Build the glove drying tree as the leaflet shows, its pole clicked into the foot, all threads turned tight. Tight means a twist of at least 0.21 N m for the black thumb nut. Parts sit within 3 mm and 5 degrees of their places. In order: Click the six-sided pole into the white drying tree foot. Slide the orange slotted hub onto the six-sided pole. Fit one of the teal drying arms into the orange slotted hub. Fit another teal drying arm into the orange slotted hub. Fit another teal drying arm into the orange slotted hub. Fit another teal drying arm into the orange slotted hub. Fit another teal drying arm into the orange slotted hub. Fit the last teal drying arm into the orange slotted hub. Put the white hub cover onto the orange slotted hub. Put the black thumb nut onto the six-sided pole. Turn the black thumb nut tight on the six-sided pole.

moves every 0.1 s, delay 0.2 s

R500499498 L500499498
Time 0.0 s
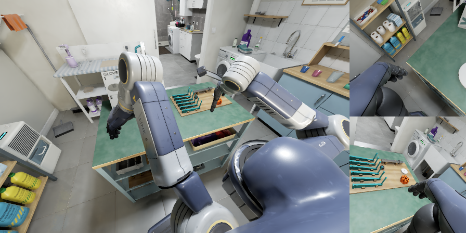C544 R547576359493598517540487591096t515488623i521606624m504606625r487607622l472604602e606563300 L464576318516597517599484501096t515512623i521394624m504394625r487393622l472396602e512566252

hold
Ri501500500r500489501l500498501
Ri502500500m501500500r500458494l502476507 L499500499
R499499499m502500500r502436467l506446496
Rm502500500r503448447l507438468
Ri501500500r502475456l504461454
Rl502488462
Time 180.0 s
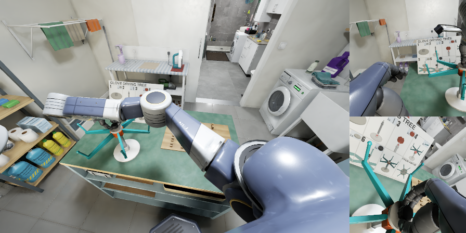C543 R425605348504600501550497586024t514527624i523564625m506566625r490543556l478542551e488555319 L365587290543580542528533410096t515512623i521394624m504394625r487393622l472396602e412536274

R502500500499492500500t500497500i500504500m500504500
R502500499499477500500t500496499i500506500m500505499r500499500
R503500498500462500500t501496500i500506500m500504500r500500503l500499501
R504499497500453500500t502497500m500503500r500498506l501498505e543495530
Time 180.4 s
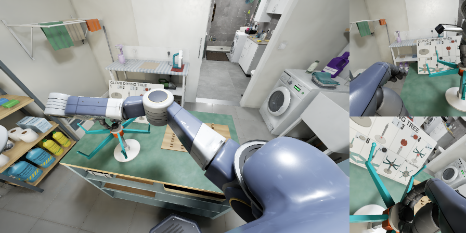C544 R425605348504600501541498591030t513523624i523567625m506570625r490543556l478542551e490555320 L365587290543580542528532410096t515512623i521394624m504394625r487393622l472396602e413536274

R503499497499448500500t502499500r500499504l500499504e548496528
R503500497499444500500t501500500i500501500r500498506l501499506
R502500497499443500500r500499505e551506520
R502500498500447500500l501499504
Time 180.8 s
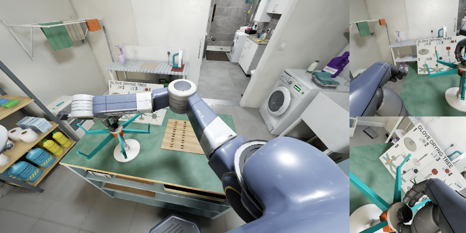C544 R425605348503600504470498595038t515520624i523572625m506573625r490541561l478540555e507553333 L365587290543580542528533410096t515512623i521394624m504394625r487393622l472396602e413536274

R502499499500453501500l500500502e536506509
R502499499499457501500
R502499499499459500500
R502500500499460500500
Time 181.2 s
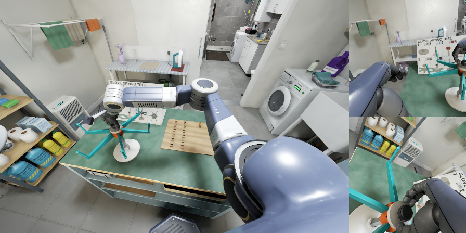C544 R426605347500600505412498547038t515520624i523573625m506573625r490540566l479539559e526556339 L365587290543580542528532410096t515512623i521394624m504394625r487393622l472396602e413536273

R502499501499459501500
R502500500500458500500
R502500500500457500500e474510494
R502500499500466501500
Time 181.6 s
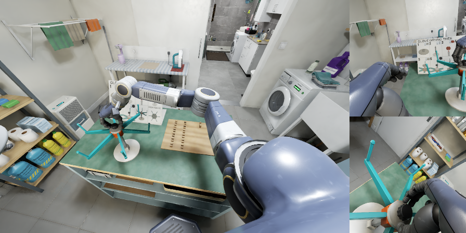C544 R426605347498600504401498488038t515520624i523573625m506573625r490540566l478539559e530565340 L365587289543580542528532410096t515512623i521394624m504394625r487393622l472396602e412536274

R501499498500483501500
hold
hold
hold
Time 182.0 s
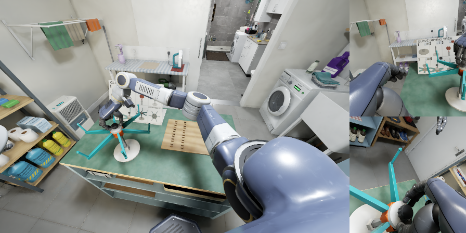C544 R427605347496600502413498450038t515520624i523573625m506573625r490540566l478539559e522567338 L365587289543580542528532410096t515512623i521394624m504394625r487393622l472396602e413536274

hold
R501500500t500504500i500497500m500496500
R501500500501501500500t500505500i500491500m500495500
Ri500497500m500495500
R502499499500501500500t500504500i500496500m500495500
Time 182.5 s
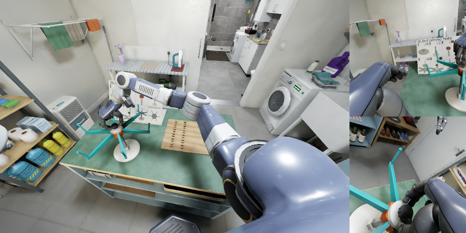C544 R426605347496600502413498451037t515521624i523572625m506573625r490540566l478539559e521567338 L365587289543580542528532410096t515512623i521394624m504394625r487393622l472396602e412536274

R502499500500502500500t500504500i500501500m500495500
R501499500500505500500m500500499
R501500500500519500500i500499500m500498499
R501500499500534500500t501509498i500496499m500495498r500500498l501500498e522493505
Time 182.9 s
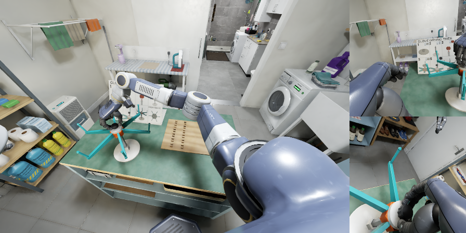C544 R426605347496600503412498452027t515526624i524568625m506568626r490540566l478539559e522567338 L365587289543580542528532410096t515512623i521394624m504394625r487393622l472396602e413536274

R501499498500540501500t502515496i499492498m500492497r500500497
R501499498500541501500t502512497i499494499m500493498l501500497e512478504
R500499498500541501500i499494499r500500497e502482502
R499498498500542500500t502513497m499493498r500500497l501500498
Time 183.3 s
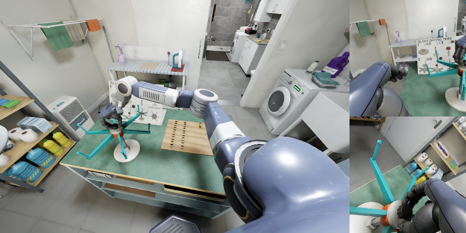C544 R426606347498600504400498493025t514527624i524567625m507567625r490540564l479539558e530565339 L365588289543580542528533410096t515512623i521394624m504394625r487393622l472396602e412536274

R499499499499543500500t503515496i499493498m499492497l500500498
R499499499500544501500r500500497l500500498
R499499500500549500500l500500498e460487489
R498499501500555500500r500501497l500501498
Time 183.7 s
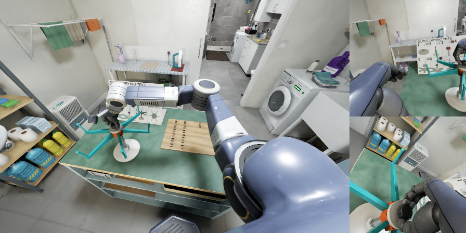C544 R426605347501600504415498553024t514527624i524567625m506566625r490540561l479539555e527556339 L365587289543580542528532410096t515512623i521394624m504394625r487393622l472396602e413536274

R498499501500557500500e446496478
R499499502500557500500
R500499502501554500500t504517495m500494498r500501498l500501498e447503468
R501499501501549500500
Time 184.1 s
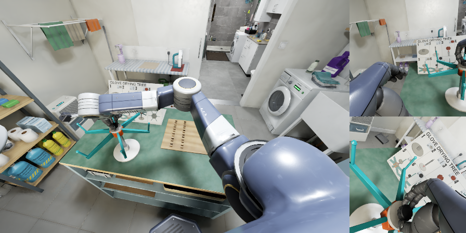C543 R425605348503600503478498597024t514526624i524565625m506565625r490541558l479540553e508552333 L365587290543580542528533410096t515512623i521394624m504394625r487393622l472396602e412536274

R501499501500538500500
R502499501499520500500t506517495i499496499r499502499
hold
hold
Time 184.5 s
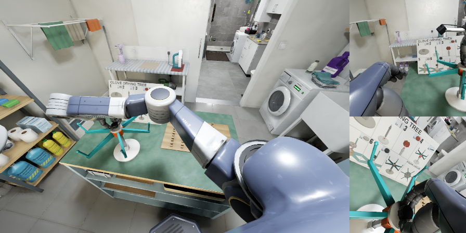C543 R425605348503600501546498589024t513527624i523565625m506566625r490541556l478541551e490554321 L365587290543580542528533410096t515512623i521394624m504394625r487393622l472396602e413536274

Rt505513497i500496499m500495498
R501499501500499499500t501505499i500499499m500498499
R501499501500498499500t500499500i500501500m500501500r500499500
R501499501499494500500t500498500i500502500m500502500
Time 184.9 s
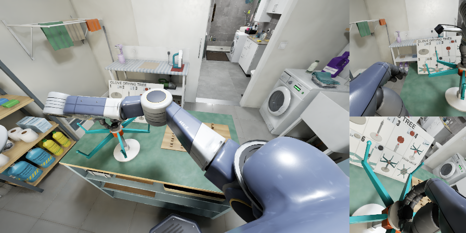C543 R425605348503600500550498586024t513526624i523565625m506566625r490543556l478541551e488554319 L365587290543580542528533410096t515512623i521394624m504394625r487393622l472396602e413536274

R502500500499479500500t500498500i500504501m500503500e519496517
R502500498499463500500t500497500i500505500m500504500
R504500498499454500500t501496500i500505500m500505500r500499502l501498502e543494530
R504500498499448500500t501497500i500504500r500499506l501498505e550496529
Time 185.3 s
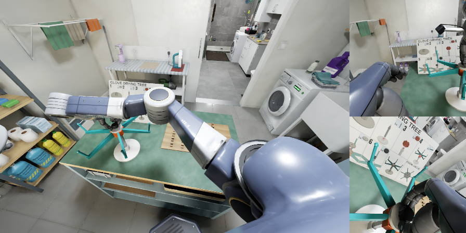C544 R425605348504600501536497593029t513523624i523567625m506568625r490542556l478541551e493554323 L365587290543580542528532410096t515512623i521394624m504394625r487393622l472396602e413536274

R503500497499444500500r500499505l500499504e551499525
R502500496499443500500t501500500l500500503
R502499497500446500500r500500502l500501503e545510515
R502499499500452500500r500500502e537508510
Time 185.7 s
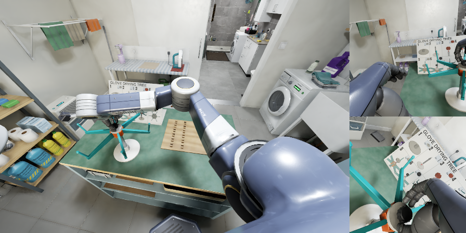C544 R425605348503600504462498592038t514520624i523572625m506573625r490541561l479539555e512551335 L365587289543580542528533410096t515512623i521394624m504394625r487393622l472396602e412536274

R502499499499456501500r500500502l500500503
R502499499499459501500r500500502
R502500500499460501500r500500502
R502499501500461500500r500500502l501500501e498520499
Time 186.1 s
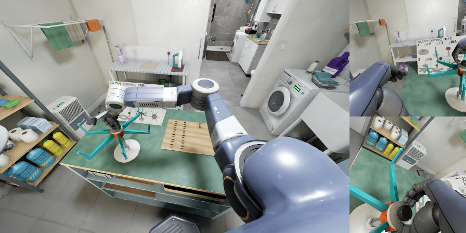C544 R426606347500600505409498542038t514520624i523573625m506573625r490541563l478540558e528557340 L365588290543580542528533410096t515512623i521394624m504394625r487393622l472396602e412536274

R502500500500459500500
R502499499500457500500r500500501l501499501
R502499499500463501500
R501500499500480501500
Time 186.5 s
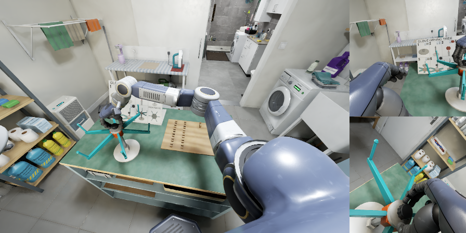C544 R426605347498600504402499483038t514520624i523573625m506573625r490541565l479540559e528565339 L365587289543580542528532410096t515512623i521394624m504394625r487393622l472396602e412536274

R501500499500494500500
R502499499
hold
hold
